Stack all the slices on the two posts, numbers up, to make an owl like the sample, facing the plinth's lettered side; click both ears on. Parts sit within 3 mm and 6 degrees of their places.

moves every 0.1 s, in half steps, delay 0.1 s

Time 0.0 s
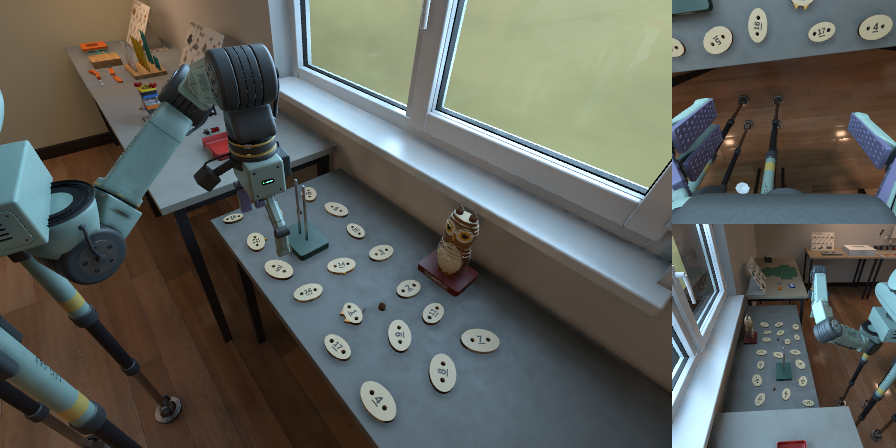C541 R471596355500600500552500415120e422566425

hold
R500494500
R500480500e500482500
R500464500e500464500
R500456500e500456500
R500462500e500460500
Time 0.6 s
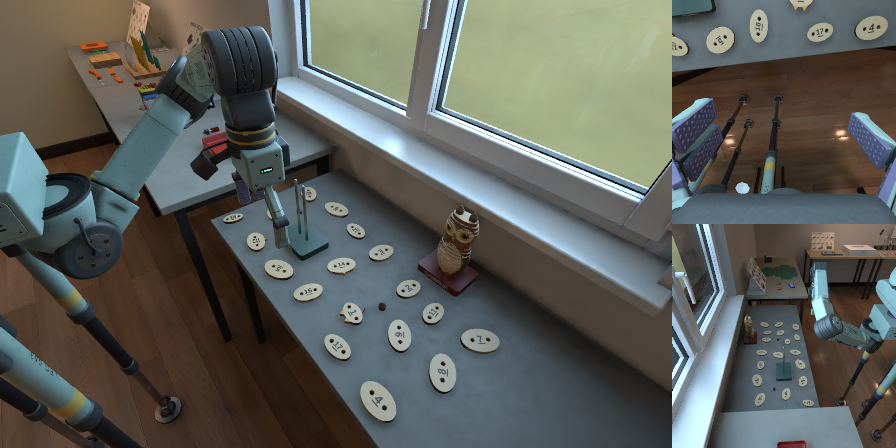C541 R471590355500600500552500415120e422562425

R500470500e499466502
hold
hold
hold
hold
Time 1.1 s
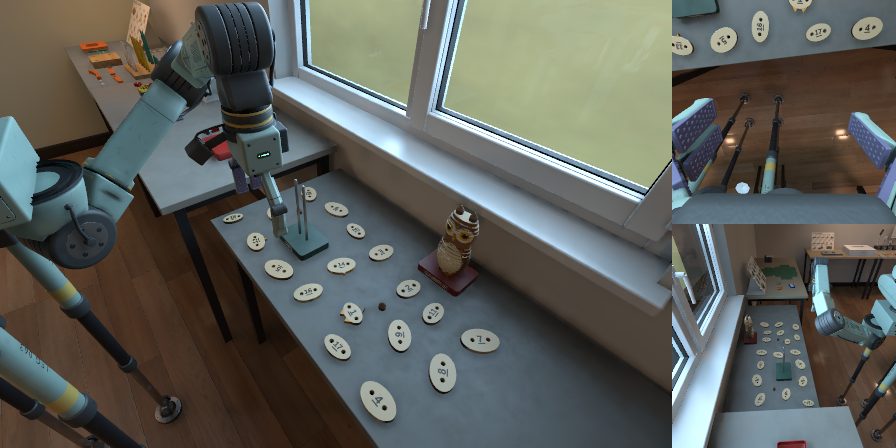C541 R471585355500600500552500415120e422556425

hold
B500498501
B502494504
B503489507
B505483511
B506477514
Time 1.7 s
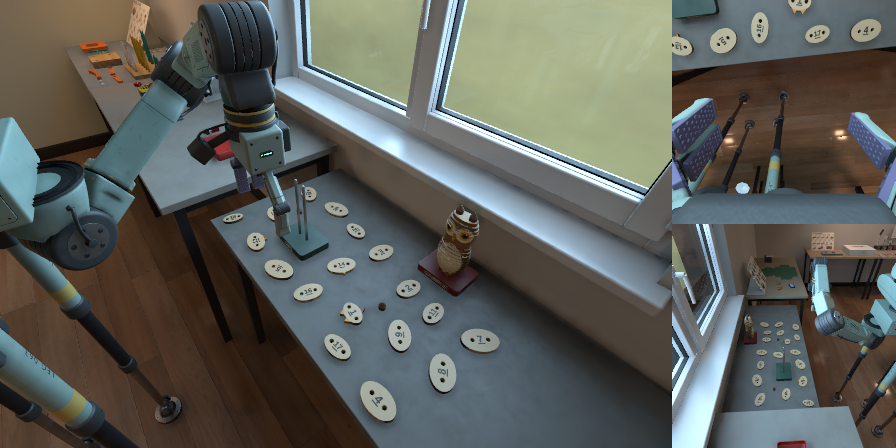C541 R472585355500600500553500415120e423556424

B508472517
B509468520
B510465522
B511463523
B512460525
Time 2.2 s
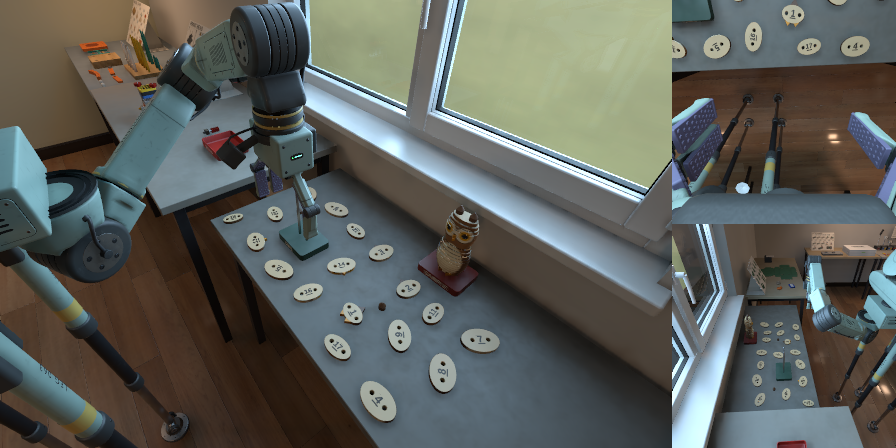C541 R481585354500600500558500419120e428556419

B512458527
B512458527
B512459526
B512460525
B511461524
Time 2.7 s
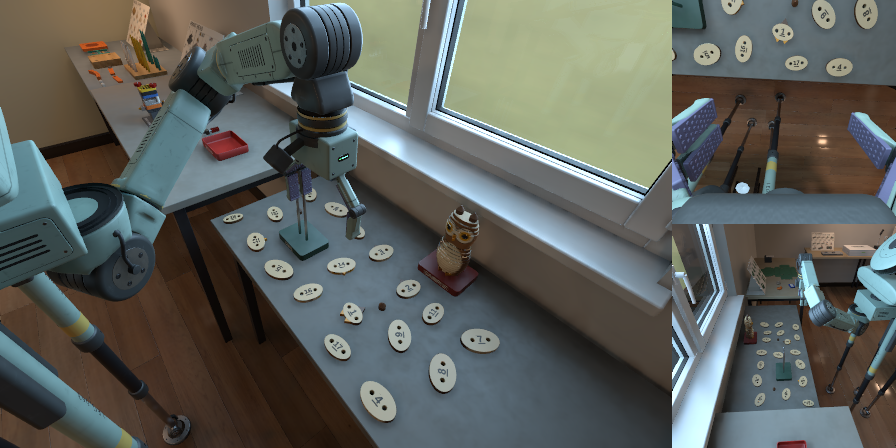C541 R496585353500600500566500425120e436556413

B510464522
B510468521
B508472518
B507476515
B505482512
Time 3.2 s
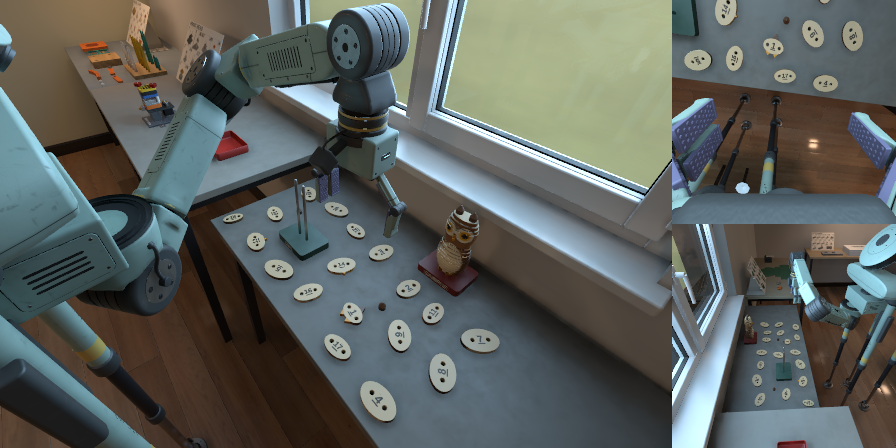C541 R509585354500600500572500431120e444556408

B504487508
B502493504
hold
hold
R497534508500502500460
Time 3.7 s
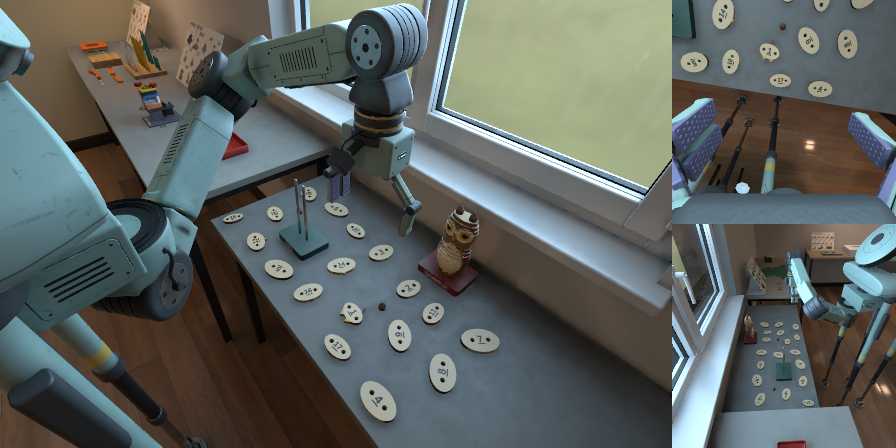C541 R513585354500600500574500433120e446556407

R499574514500506500460
R498606522500512500460
R496622525500518500461
R494628526500520500500e483574535
R496636527500522500500e479576532
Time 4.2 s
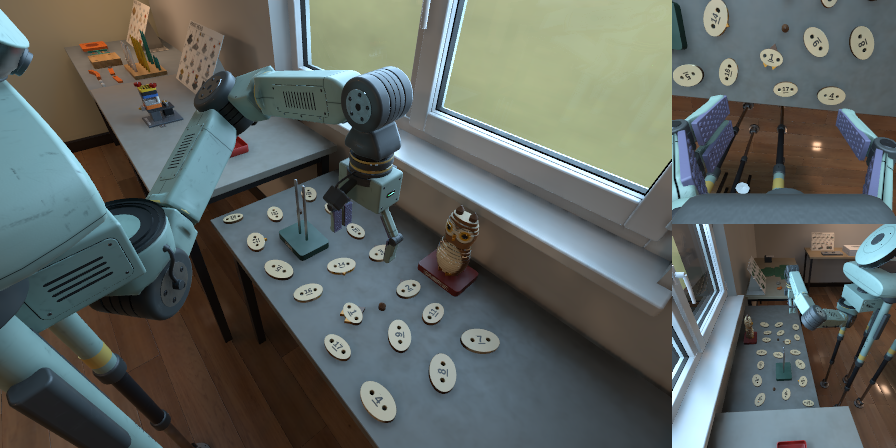C541 R512606358500600500568500427098e445568414

R496632527500522500500
R496632525501522498500
R494632523501520498500
R495624522500518500500
R498600516498512499500
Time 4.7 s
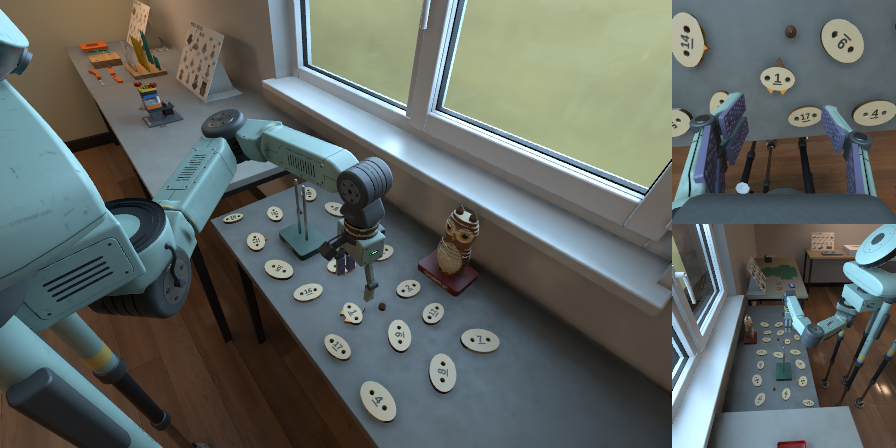C541 R510643365500600500552500415076e440589421

R500570510
R499536504501502498500
R500510500
R500500500
hold
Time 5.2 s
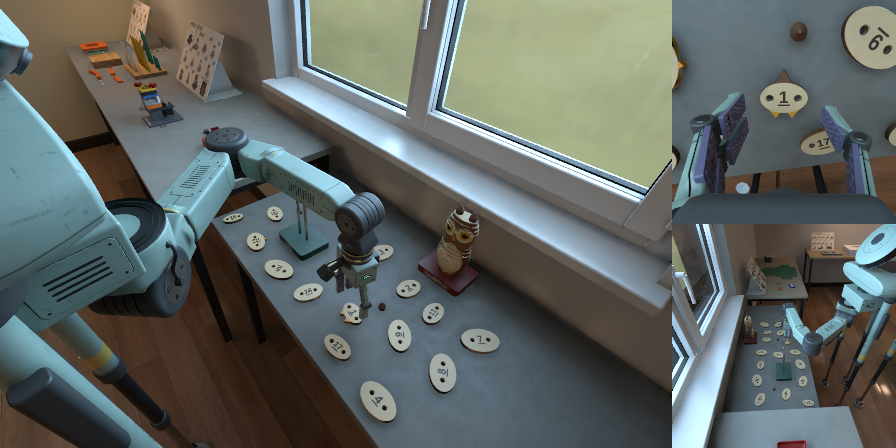C541 R510659367500600500546500411076e438597422

R500504500
R500528500
R500552500
R500554500
R500544500500500500480
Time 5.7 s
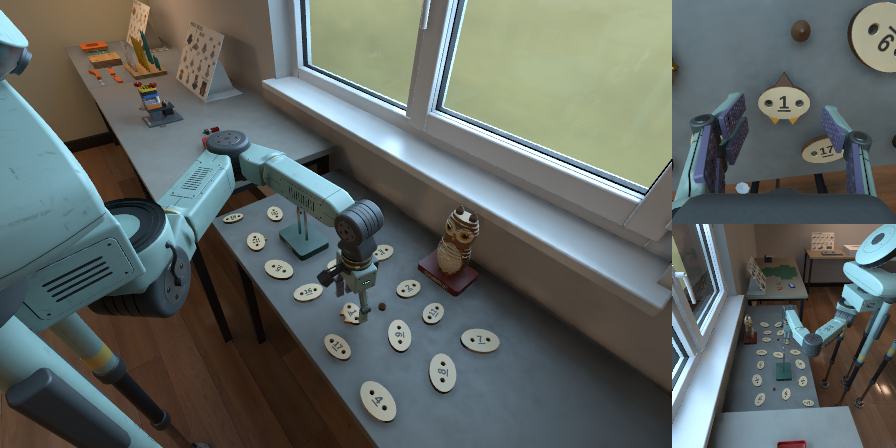C541 R510665367500600500547500411076e438600422

R500524500
hold
hold
hold
hold
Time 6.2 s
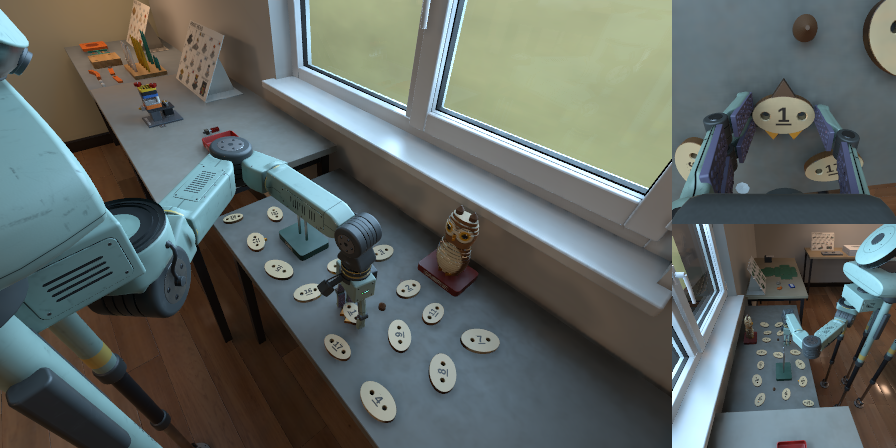C541 R510671367500600500547500411061e438603422

hold
R500500500500500500492
hold
hold
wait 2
R499470504
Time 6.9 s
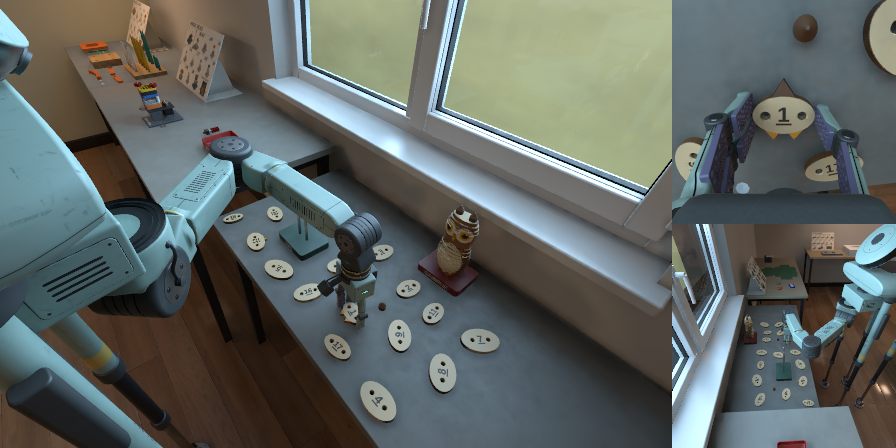C541 R510671367500600500547500412060e438603422

R496436512500498500500
R485410534500496500500
R475396557500494500500e443454501
R469396575500494500500e426460500
R465402585500492503500e426462497
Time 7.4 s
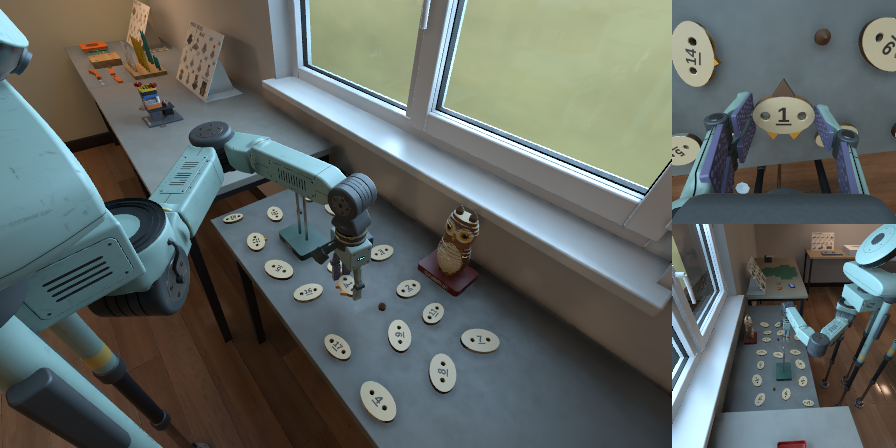C541 R506650376501600500549499413060e430594422

R463408591500492503500
R461410597500492503500e428458488
R460416598500492500500e431438478
R459416603500490500500e435442476
R459422603502490501500e451466481
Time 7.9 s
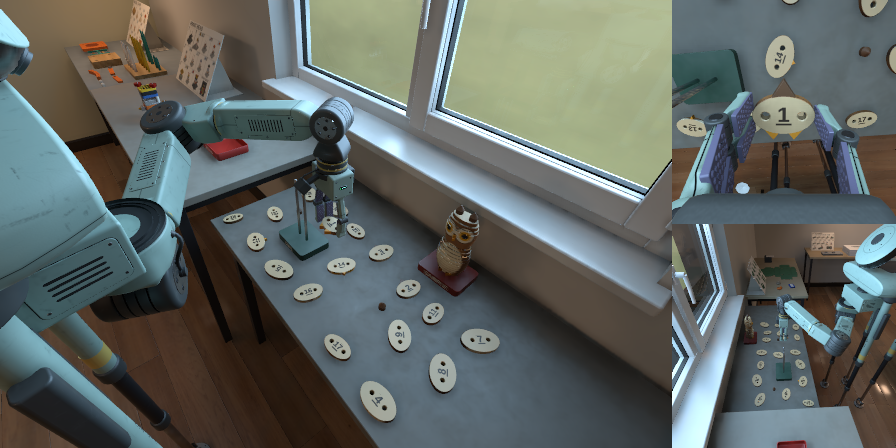C541 R496626402501600500556499417060e410582419

R458428604502492501500e459458478
R456444606502494501500e462452474
R455462608502494501500e471472482
R463490591e481498492
R477512561
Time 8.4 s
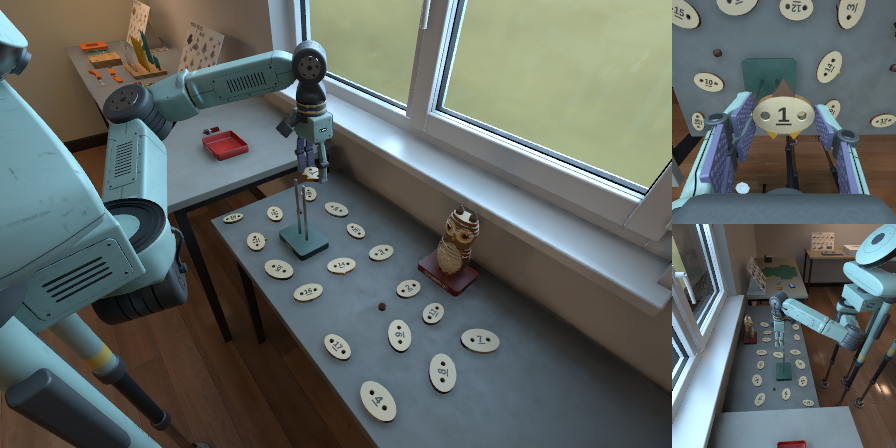C541 R484611430500600499561499421060e399573414

R488514531
hold
R500502500
R500502500500498500500
hold
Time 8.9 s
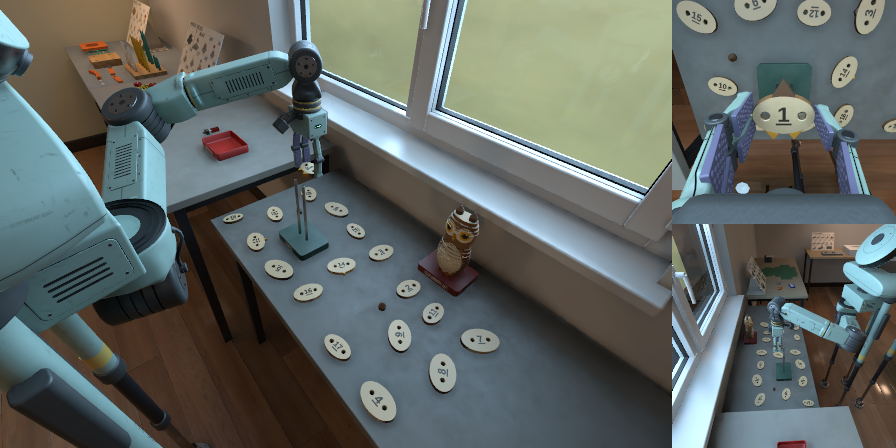C541 R482613435500600500561500421060e397574414

hold
R486506486
R472512475
R467516474
R473520479
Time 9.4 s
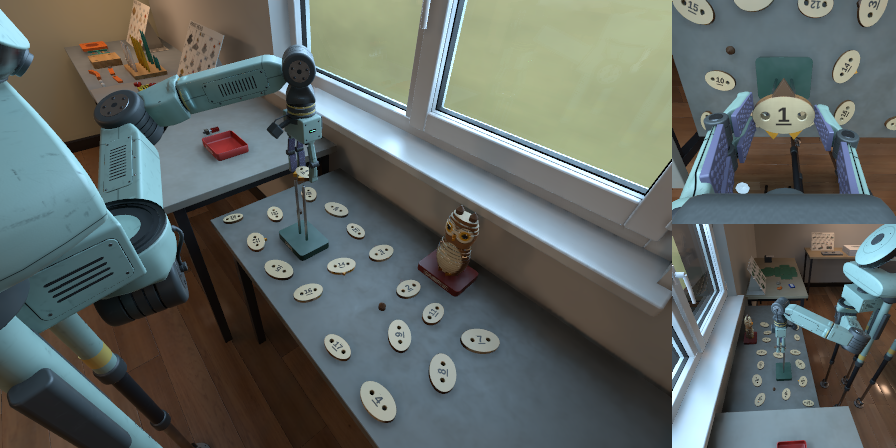C541 R479614433500600500562500421060e394575412

R486522489
R495522496
R500526500
R500534500502500497500
R498552499512500484500
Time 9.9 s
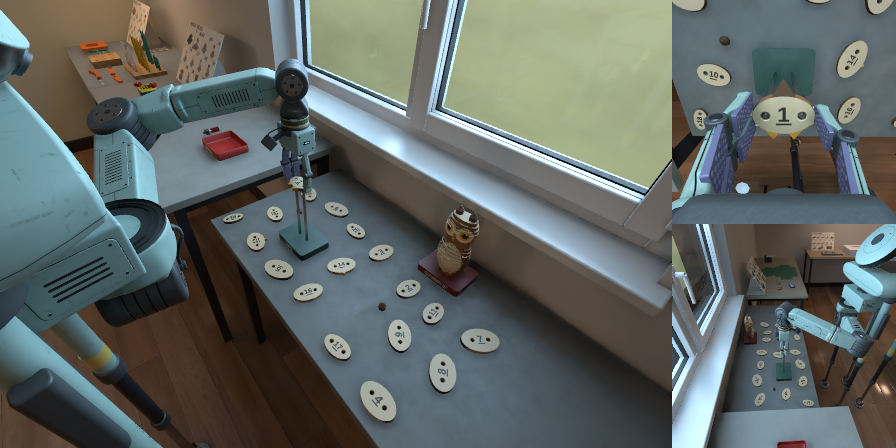C541 R475621430500600500562500421060e389578412

R497568498522500472500
R495576496527500463500
R495580496528500461500
R495580496526500464500
R497580498521500473500
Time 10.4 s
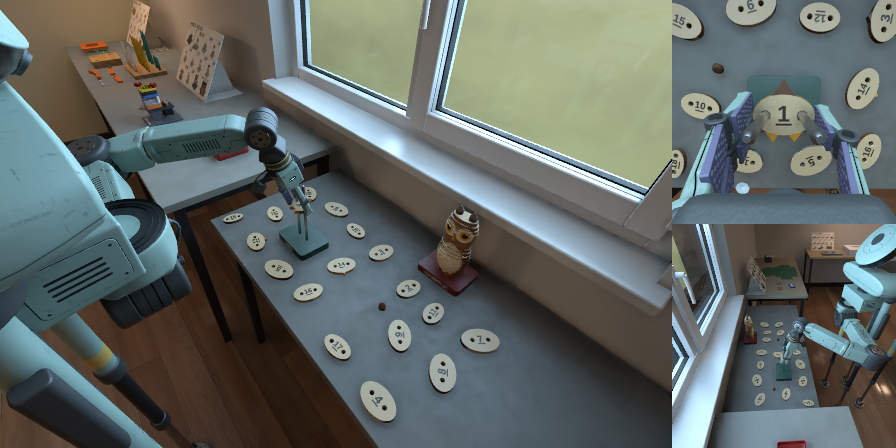C541 R474640429528593522562500421061e371595404

R498584496512500484500
R498584499
R498572499
R498556499499500502510
R501532498499500502500
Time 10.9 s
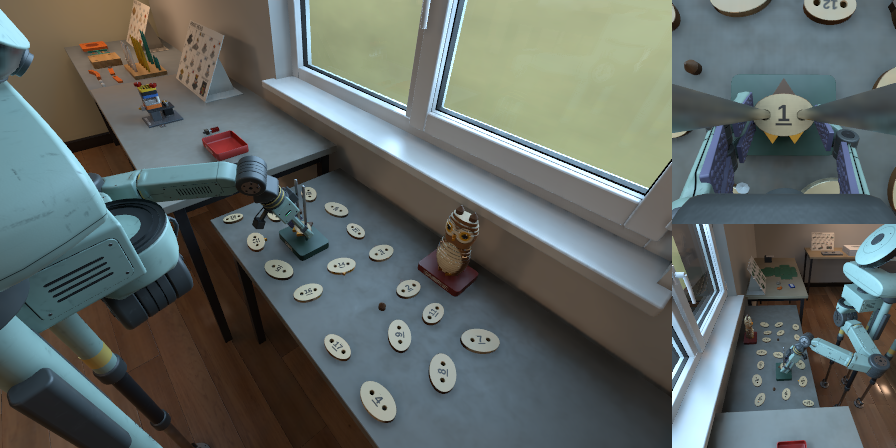C541 R474661429538588529562500421061e362613396

hold
hold
hold
R499500502
hold
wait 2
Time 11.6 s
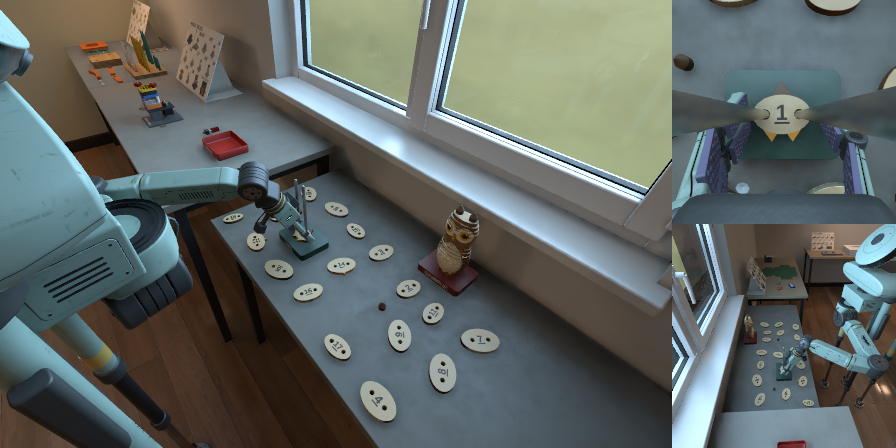C541 R474664429537588529562500421071e362614396

R500468500500500500513
R500432500e502466507
R500402500496500505500e513442518
R500384503490500513500
R502374504478500528500
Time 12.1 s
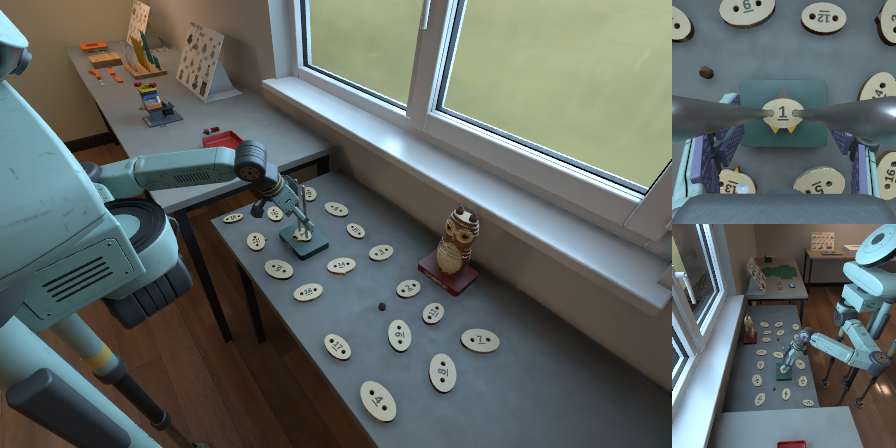C541 R474648429535590528562500422084e363607398

R505370504468500541500
R508368503464500545500
R515374497468500541500
R547402473479494527500
R583444451491482511500
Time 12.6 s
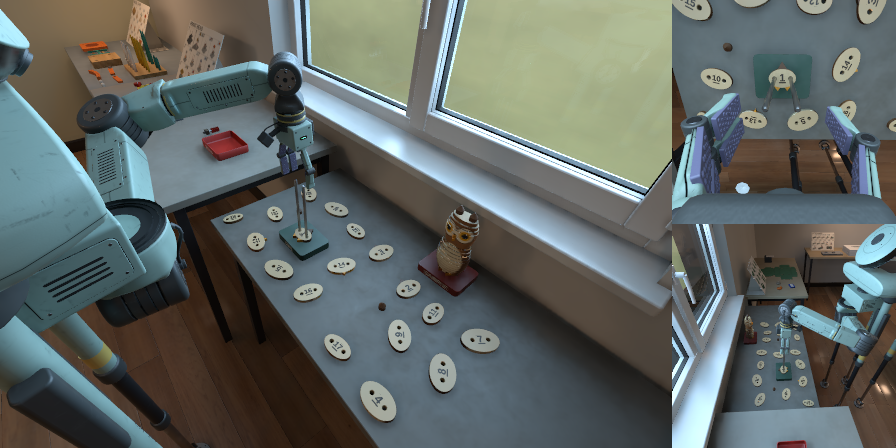C541 R476616429505600503562500422084e386576410

R601488440498462503500
R604518437500446500500
R603542439501438498500e588488514
R599556440501436498500e591514521
R597568442500436500500e593520518
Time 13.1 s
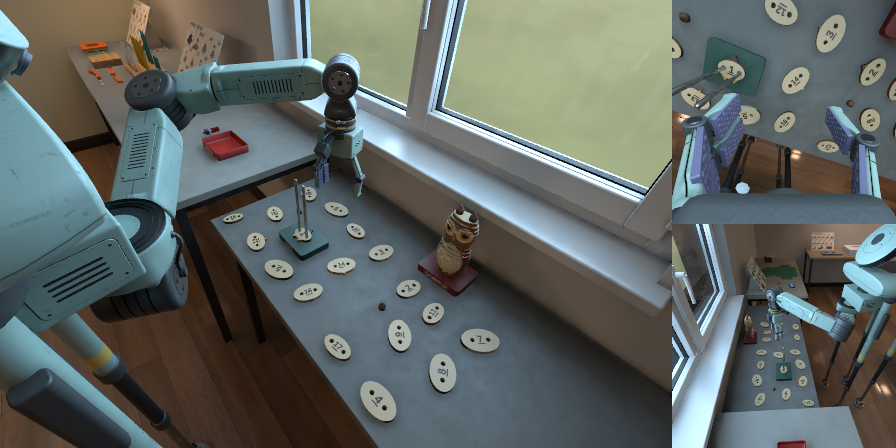C541 R501614414500600500586500450084e412566414

R592574445498436499500e590532515
R588578447500434497500e590544513
R584580449501436498500e589536504
R587584449501436498500
R587586449500436497500
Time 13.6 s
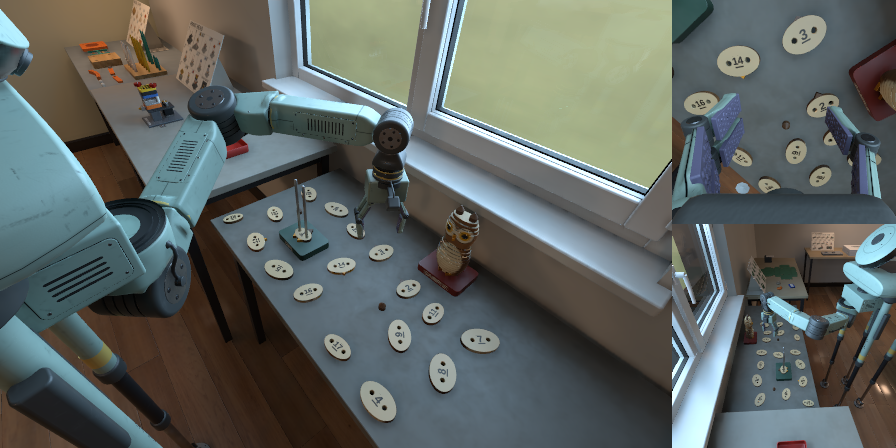C541 R528636398499600500599501514084e437574417

R579586453500444497500
R572586458501454498500
R553576468501470498500
R529558482500486497500
R512532494
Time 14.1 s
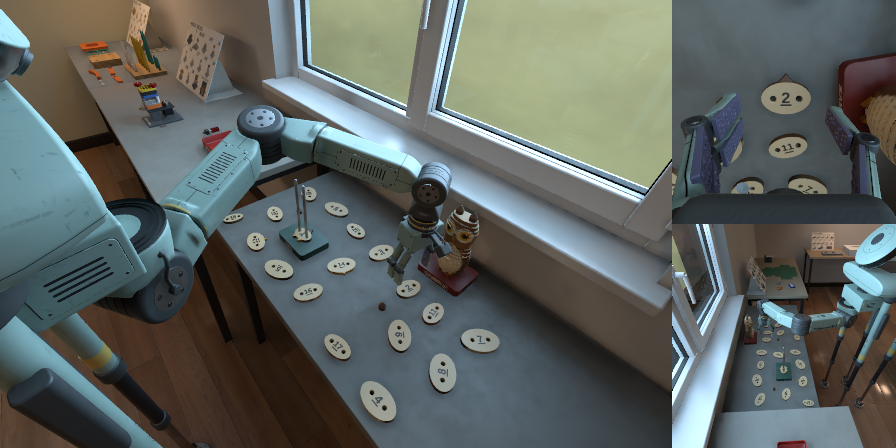C541 R546657387499600500585501552084e460582413

hold
hold
R500500500
R500506500
R500530497
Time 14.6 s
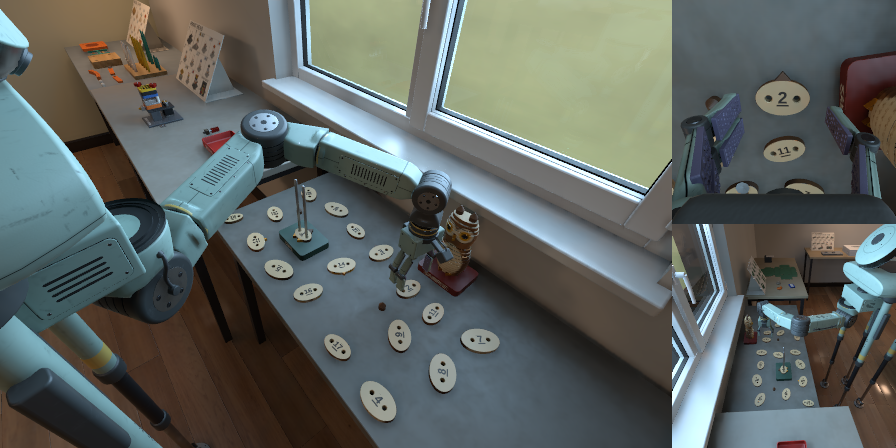C541 R547659387500600500585500553084e461584413

R498552496
R498556499
R500544500500500500479
R500524500
hold
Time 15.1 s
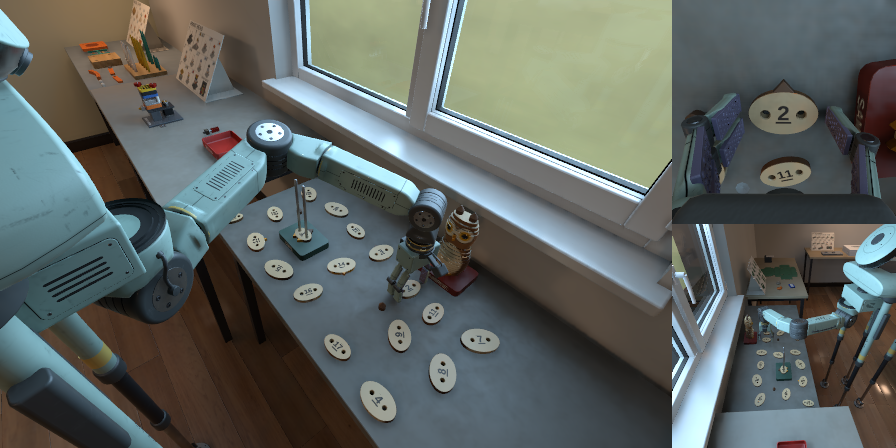C541 R547671386500600500585500553082e463590414

hold
hold
hold
hold
R500500500501500498492
hold
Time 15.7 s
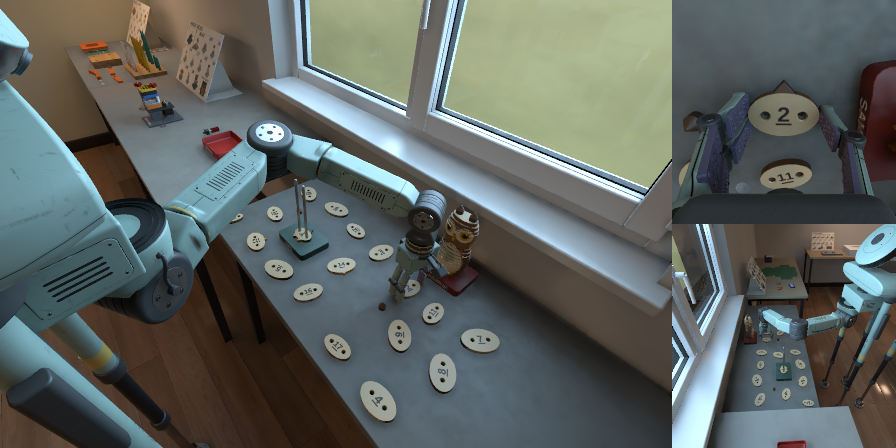C541 R547671386500600500585500553069e463590414

R500500500500500500500
hold
hold
hold
R498474503
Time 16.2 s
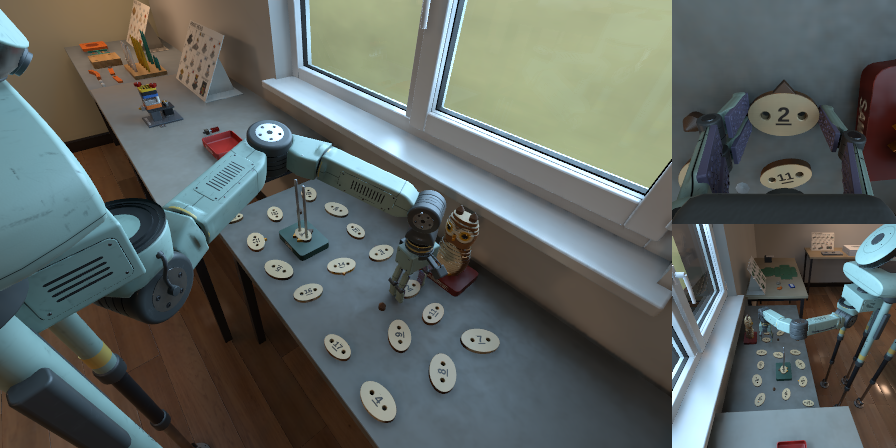C541 R547671386500600500585500553069e463590414

R489444507500504500500
R469418519500518500500
R449408531500534500500
R432406543499548502500
R421412547500558503500
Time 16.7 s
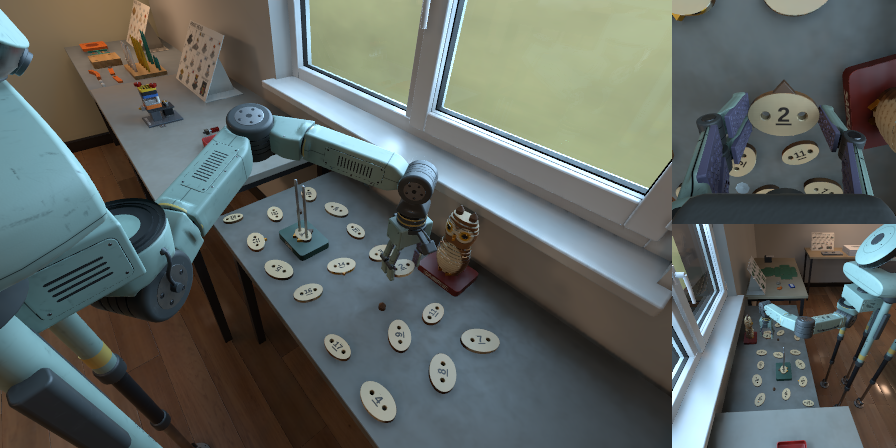C541 R539653391501600500593499537068e454582416

R415420552500562503500
R414428554500560503500
R408430557499560502500
R408430557499560502500
R408432557500562503500
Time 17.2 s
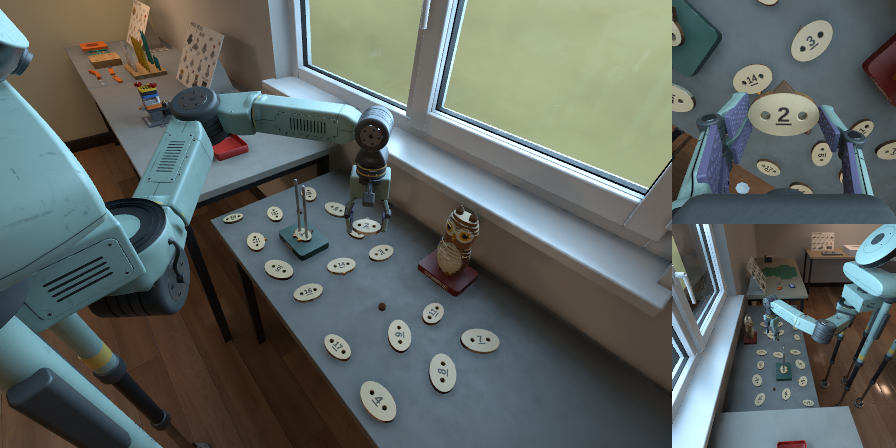C541 R515632405501600500598499482069e428575419

R408434557500562503500
R405440558500560503500
R402444562500558503500
R402458562499552502500e419502479
R407476559499542502500e421488470
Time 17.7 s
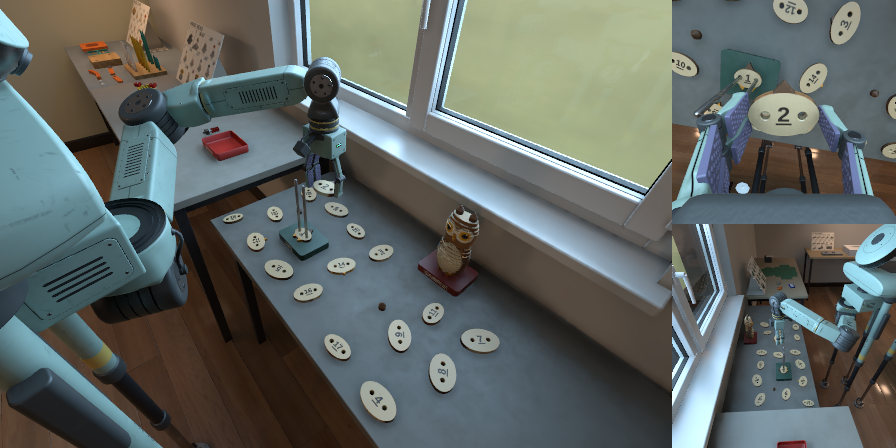C541 R492617420501600500577500436069e404575416

R425496545502526501500e437494476
R448510533502512501500e456508485
R476512517
R493506505
hold
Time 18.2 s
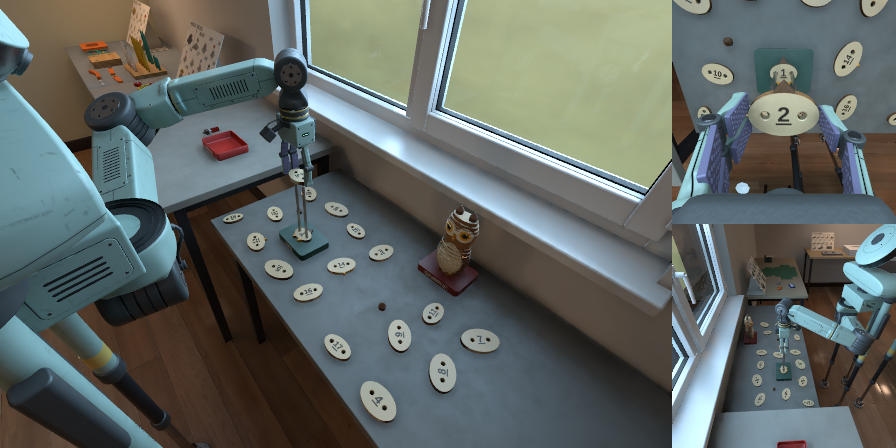C541 R475615430500600500562500421069e390576411

hold
R498510499
R498520499
R498522499
R499522502
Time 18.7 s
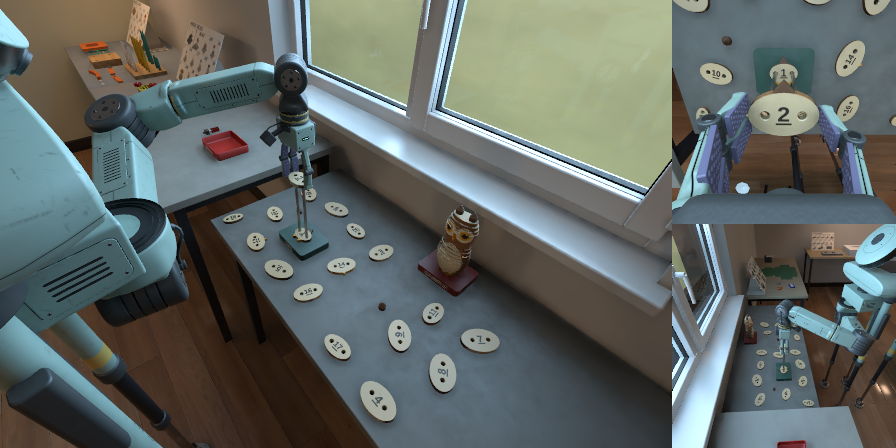C541 R475618430500600500562500421069e389577411

R498528499502500497500
R498540499506500492500
R497554500515500481500
R496568499521500471500
R497574498526500464500
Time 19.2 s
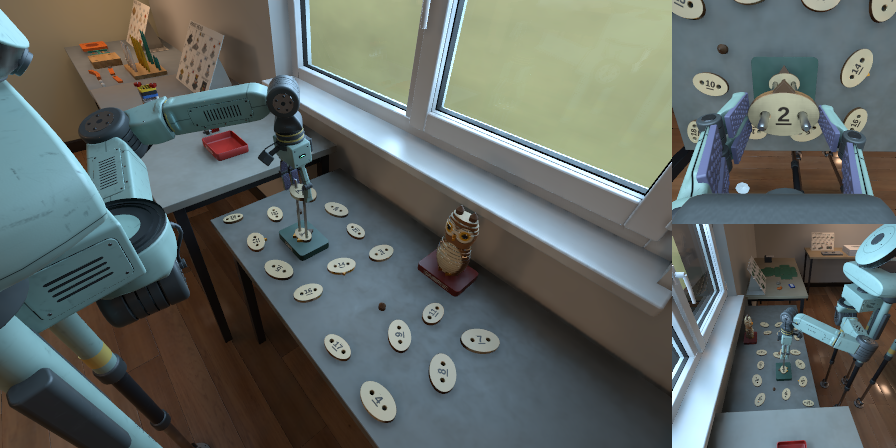C541 R475629430510599508562501421069e383583410

R497574498525500466500
R497576498522500472500
R497578498520500475500
R498578499510500485500
R498580499
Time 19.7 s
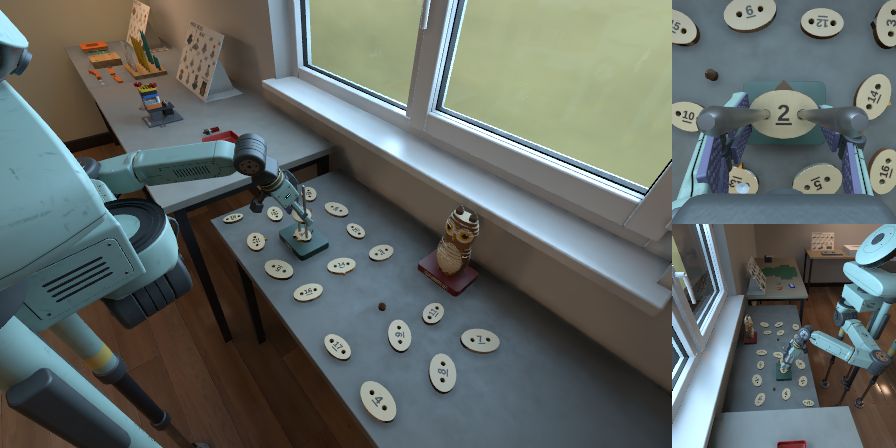C541 R474649429537588529562500421069e364605398

R498568499499500502500
R498550499500500503510
R498528499
hold
hold
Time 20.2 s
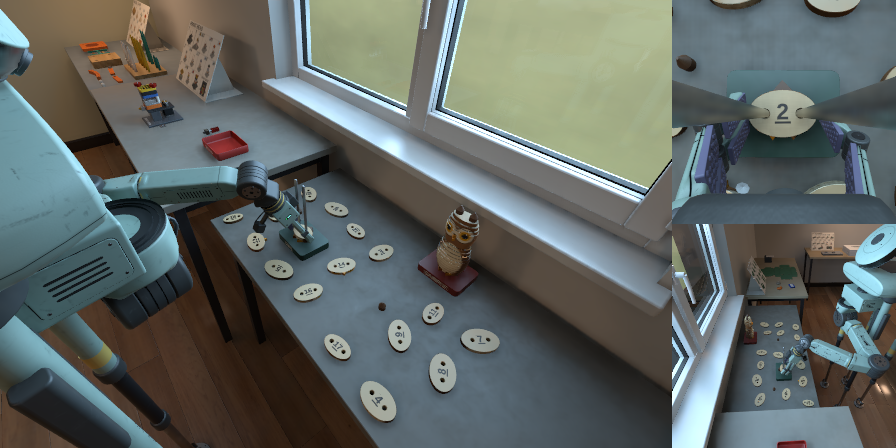C541 R474663429537588529562500421077e362614396

hold
hold
R502466501500500500514
R500426503499500502500e503464510
R499394502493500509500
R500374503484500520500
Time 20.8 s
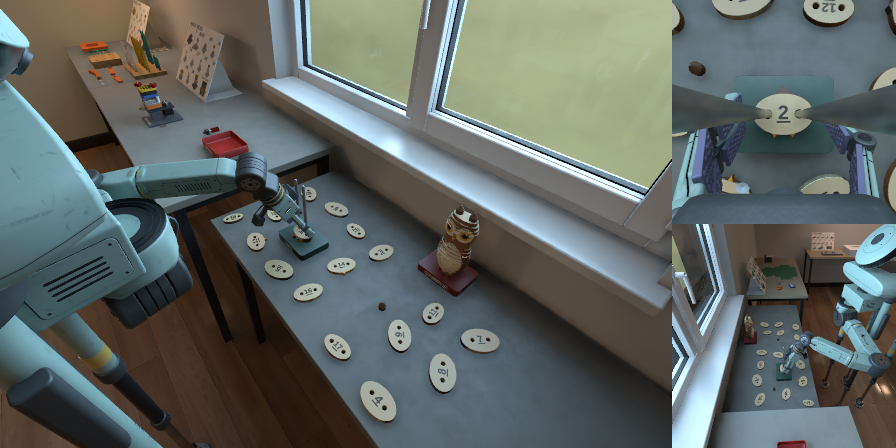C541 R474655429537588529562500421083e362610397

R503362505473500534500
R508358503465500544500
R518362499466500542500
R537374496473496534500
R575430486482476519500
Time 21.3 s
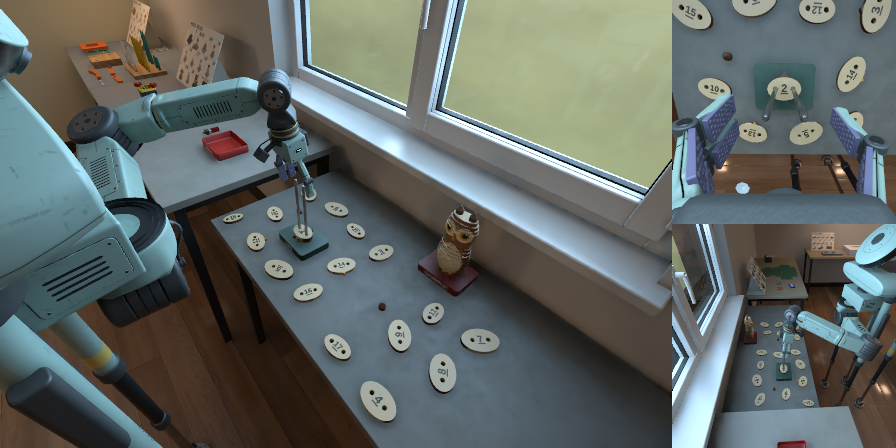C541 R475623430512599510562500422093e383579409

R611492479494452508500
R624542476499432502500
R617564478500422500500
R616576477501416498500
R609580479503418500500e597526516
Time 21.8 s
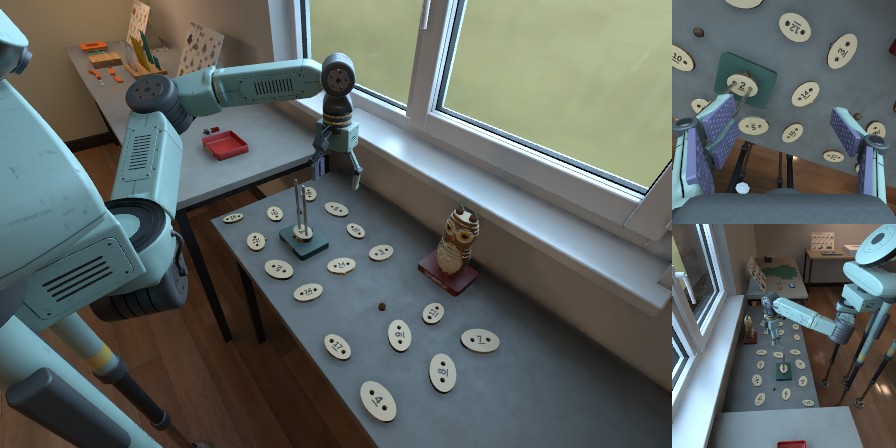C541 R502618425499600499591500458093e413568415

R603590480501416498500e594546516
R592600484501418498500e585550512
R577614487501420498500
R557616489501430498500
R532602495502454497500
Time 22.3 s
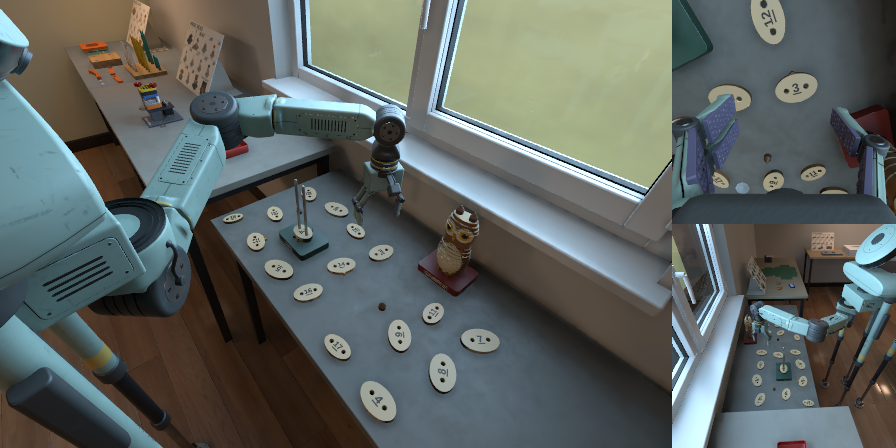C541 R528643420499600499595501532093e438578419

R511574499502480497500
R501542498
hold
hold
hold
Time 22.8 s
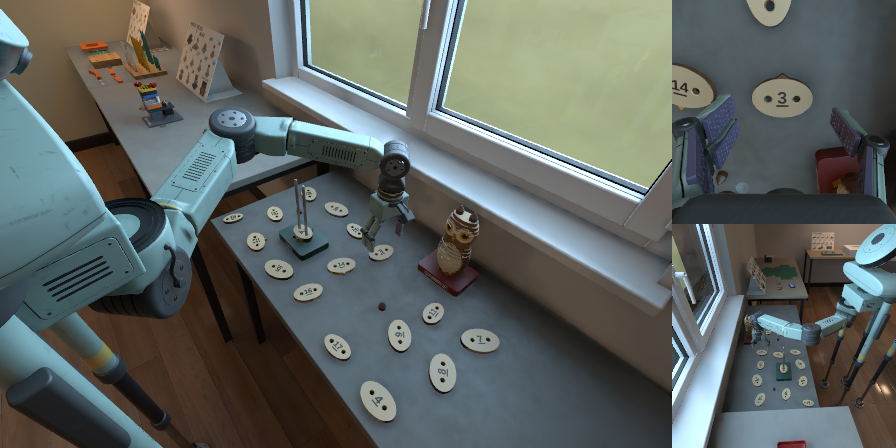C541 R532660419500600500586500552093e443585420

R499528502
R498556499
R500560497
R498544499500500500479
R500524500
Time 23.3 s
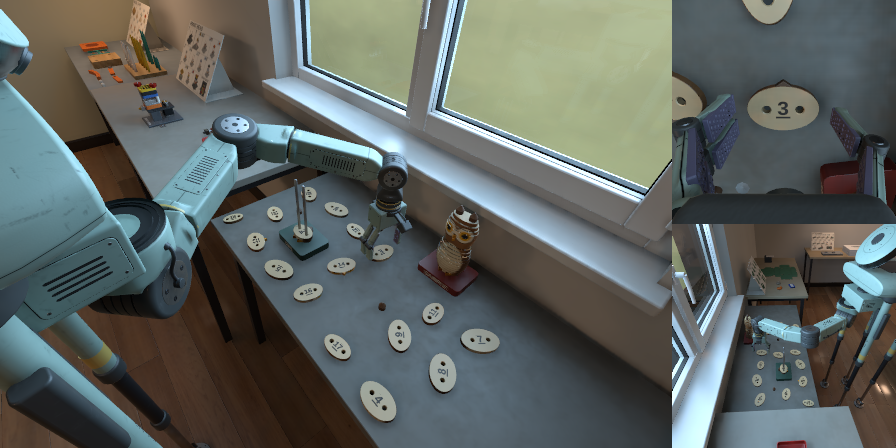C541 R532668418500600500586500552093e443590420

R500508500
hold
hold
hold
hold
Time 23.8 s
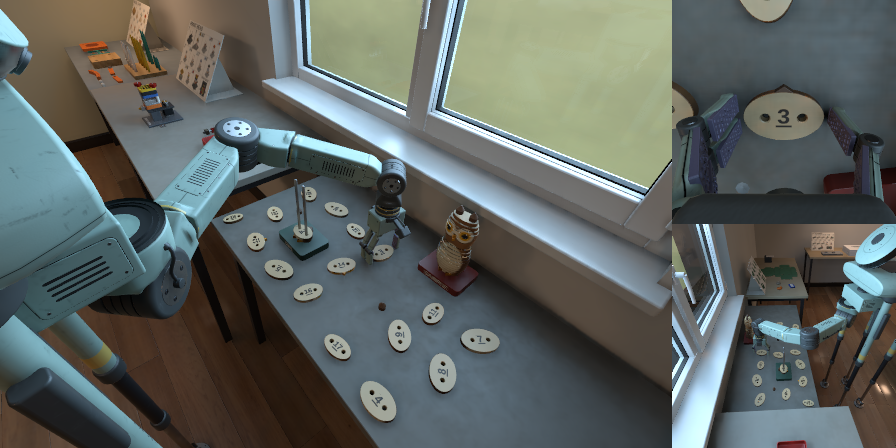C541 R532672418500600500586500552084e443592420

hold
hold
R500500500500500500492
hold
hold
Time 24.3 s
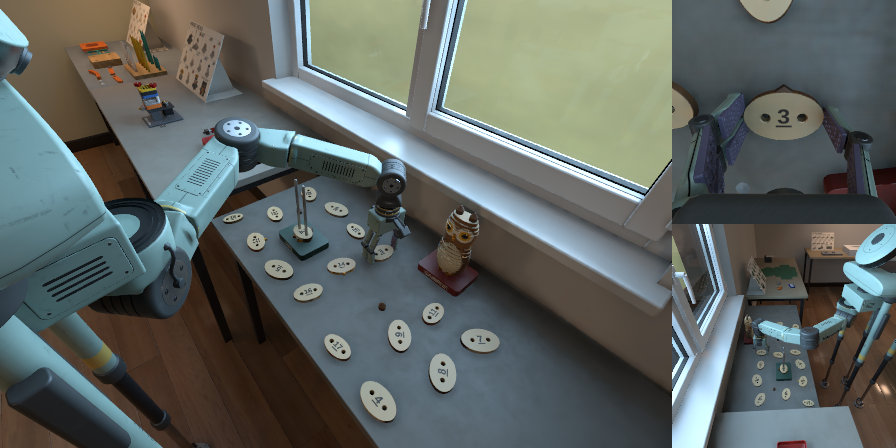C541 R532672418500600500586500552077e443591420

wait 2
R497466500500502500500
R490430503500508500500
R475396506500530500500
R457382509499556502500
R443374514499572502500
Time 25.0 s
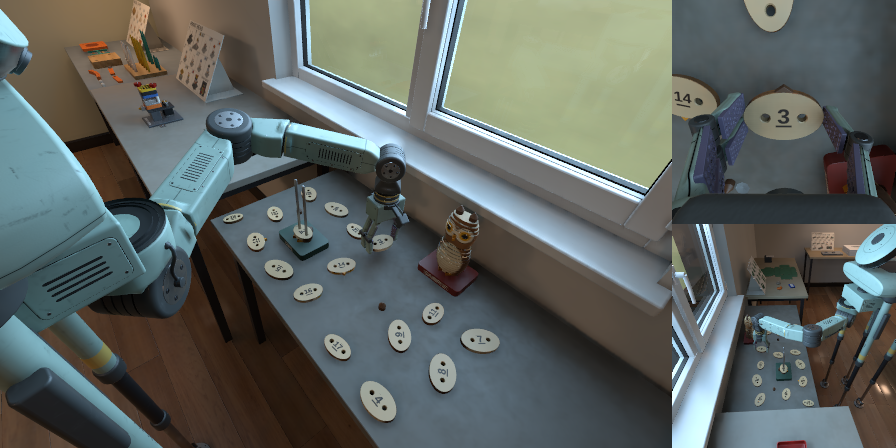C541 R530662419500600500588500547077e439585420

R432378515499576502500
R422386517499578502500
R414390518499580502500
R404402521499578502500
R393416525499578502500
